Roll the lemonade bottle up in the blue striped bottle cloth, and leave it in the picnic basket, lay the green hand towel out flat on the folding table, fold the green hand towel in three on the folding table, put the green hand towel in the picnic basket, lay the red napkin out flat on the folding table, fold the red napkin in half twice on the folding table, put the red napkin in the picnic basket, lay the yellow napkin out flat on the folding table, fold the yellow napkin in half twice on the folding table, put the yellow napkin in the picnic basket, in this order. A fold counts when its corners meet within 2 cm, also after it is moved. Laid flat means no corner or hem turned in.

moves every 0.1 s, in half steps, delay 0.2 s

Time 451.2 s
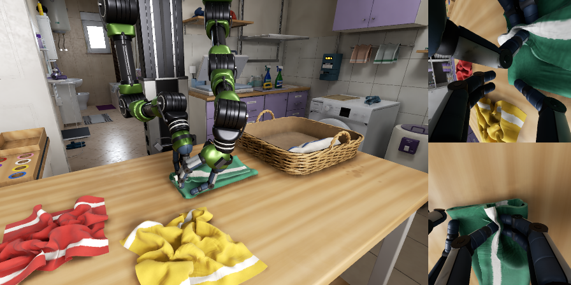C521 R480595408503600496453505588000t500493644i512509645m488509645e415555491 L484590387427566483562575523032t500534645i512485646m488486647e510515476

R499490506487500494500 L511486506
R499490506485500492500 L516486510
R499488504485500492500 L522484513
R501488504484500490500 L529484517
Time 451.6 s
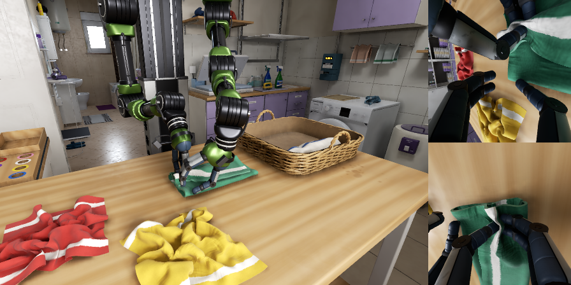C521 R479594408505599489453512588000t500494643i512510645m488509645e413555495 L485589387427566483562575523034t500537646i512485646m488486647e510517477

R501488504485500492500 L532484519
R501490504489500494500 L525488516
L514492512
hold
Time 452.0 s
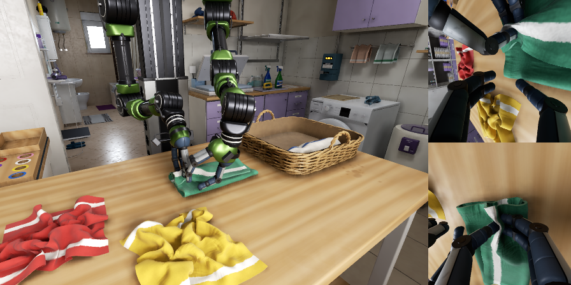C521 R479592409510598481454521586000t500494643i512510645m488510645e409555498 L489586389427566483562575523034t500537646i512485646m488486647e512520480

R500498502498500498500
hold
hold
hold
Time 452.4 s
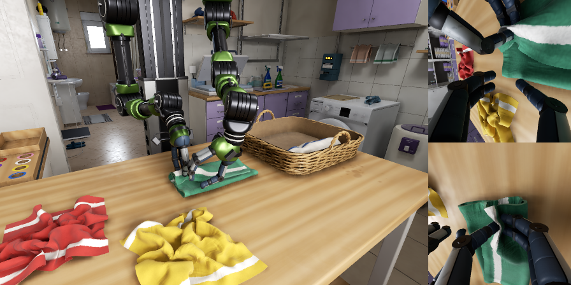C521 R479592409511597479454523586000t500494643i512510645m488510645e408555499 L491586390427566483562575523034t500537646i512485646m488486647e513522481

R500498502496500499500 L518492511
R501496504491500497500 L534486519
R501496504489500494500 L547482527
R503496504487500494500 L552482530
R503496504489500494500 L552484532500500498500
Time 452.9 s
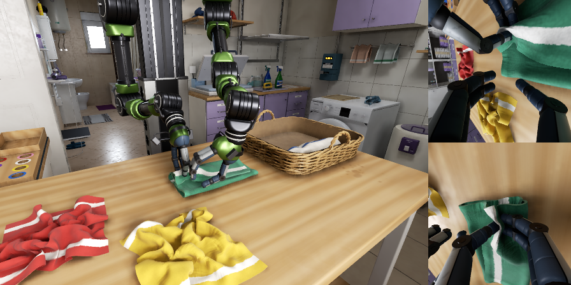C521 R479592409512597478454525585000t500494643i512510645m488510645e408555500 L493585391427566483562575523034t500537646i512485646m488486647e513523482

R502496502489500494500 L552486532501498496500
R504498501491500495500 L550488532502496489500
R504500501493500495500 L548488535503496483500
R504500501493500497500 L547488537502496477500
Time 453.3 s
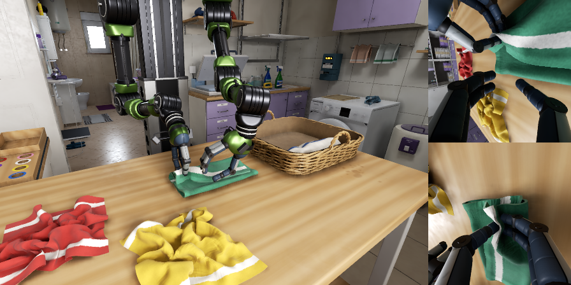C521 R480591409515595472455532584000t500494643i512510645m488509645e405555503 L501583395427567483563574523034t500537646i512485646m488486647e516527486

R504498499 L547488539504494475500
R504498499496500499500 L545490541504494475500
R504498499496500499500 L544492543504494477500
R506498497495500497500 L544492543504494477500
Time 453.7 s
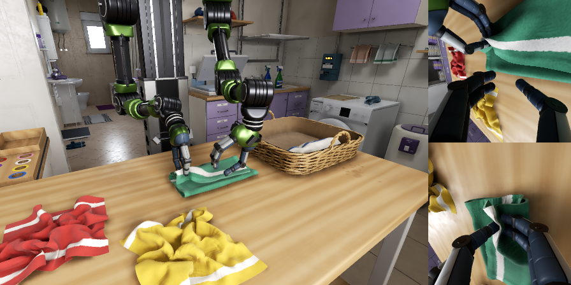C521 R480591408517593468456536582000t500494643i512510645m488509645e404555503 L509581401435574482570567526034t500537646i512485646m488486647e517532491

R506498497495500497500 L542494546504494475500
R508498497495500497500 L542494546504494475500
R506498497495500497500 L538496546504494477500
R506498499496500499500 L528496534503496483500
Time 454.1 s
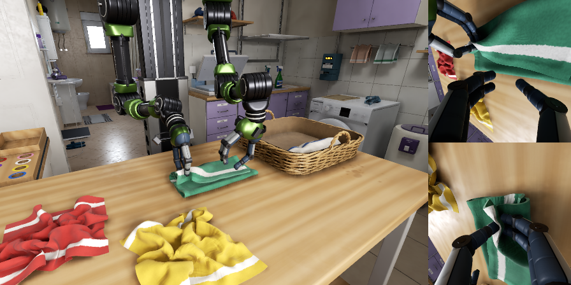C521 R481591408518592466456538582000t500494643i512510645m488509645e404555503 L516580407446582482577557530034t500537646i512485646m488486647e517536496

hold
L506498509
hold
hold
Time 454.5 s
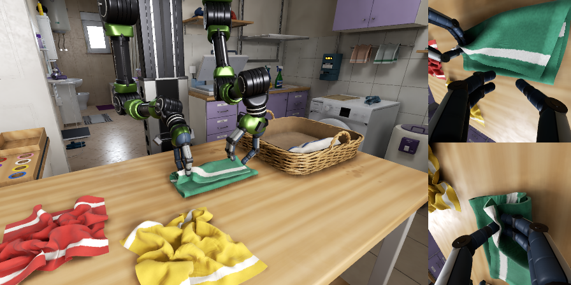C521 R482591407519592465457540581000t500494643i512510645m488509645e404555503 L521580413456588482581548533034t500537646i512485646m488486647e516539500

hold
R498502502
R498506502502500502500
R498510502
R498510500504500501500
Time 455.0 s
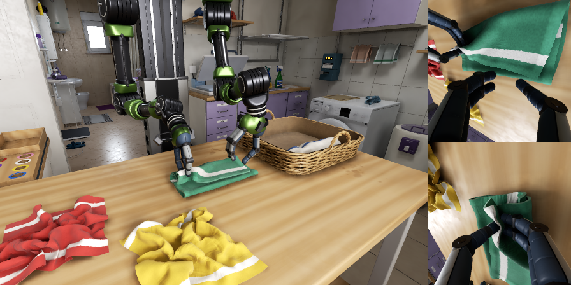C521 R482591407519592464457540581000t500494643i512510645m488509645e404555503 L521580413456588482582547533034t500537646i512485647m488486647e516539501

R498510500504500501500
R500510500507500503500
R500510500511500506500
R502510500515500508500
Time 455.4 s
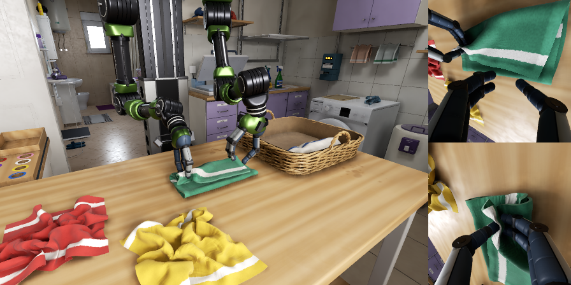C521 R482593407518592466456538581000t500494643i512510645m488509645e405555503 L521580413456588482582547533034t500537646i512485647m488486647e516539501

R502510500518500511500
R502510500520500511500
R500510500522500513500
R500510500522500513500
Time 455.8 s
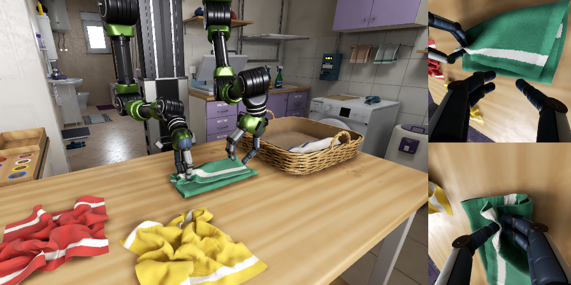C521 R482595407514595473455531584000t500494643i512510645m488510645e408555500 L521580413456588482582547533034t500537646i512485647m488486647e516539501

R500510500524500512500
R500512500525500514500
R500512500527500514500
R500512500525500514500
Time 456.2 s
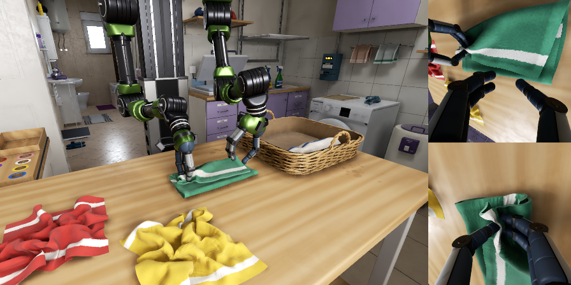C521 R482595406508598484453518587000t500494643i512510645m488509645e413555495 L521580413456588482582547533034t500537646i512485646m488486647e516539501

R498512502520500511500
hold
hold
hold
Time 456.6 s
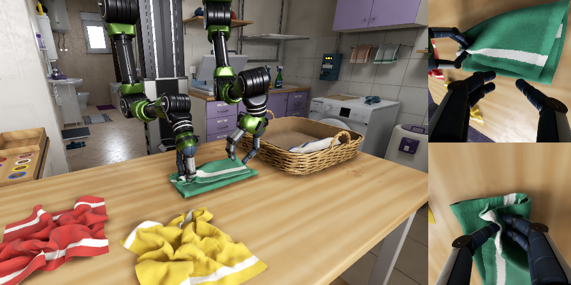C521 R483596406501600497453504588000t500495643i512510645m488510645e418555488 L521580413456588482582547533034t500537646i512485647m488486647e516539501

hold
hold
Rt500495503i500500502m500500502
R497510505t500481503
Ri500500501
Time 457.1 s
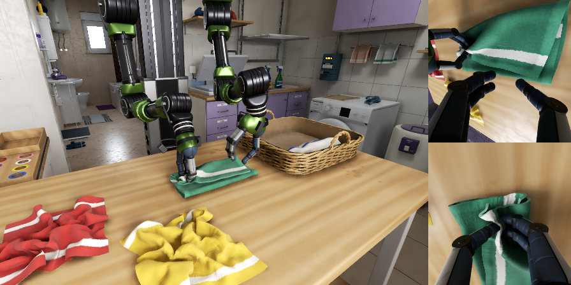C521 R483596406500600499453501588000t500495643i512510645m488510645e419555487 L521580413456588482582547533034t500537646i512485647m488486647e516539501

R497512505500500500500t500482502
Rt500483501
hold
hold
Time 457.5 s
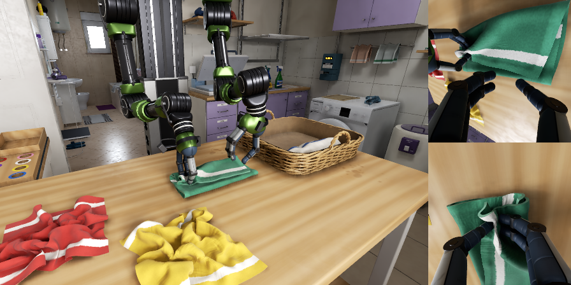C521 R482596407500600499453501588009t500480645i512507645m488507645e419555487 L521580413456588482582547533034t500537646i512485646m488486647e516539501

hold
hold
hold
R498510502491500495500
R497508505480500489500
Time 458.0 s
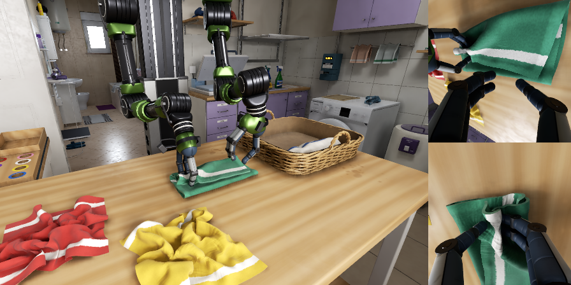C521 R482596406500600499453501588020t500470645i512507645m488507645e419555487 L521580413456588482582547533034t500537646i512485646m488486647e516539500

R495508507471500485500
R495506509467500483500
R495506509467500483500
R495506507467500483500
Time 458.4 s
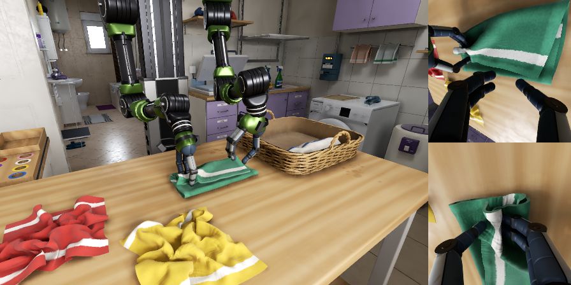C521 R482596407505600492453510588021t500469645i512508645m488507645e415555491 L521580413456588482582547533034t500537646i512485646m488486647e516539500

R497506507466500481500
R497504507466500481500
R495504507465500482500
R497504507467500483500
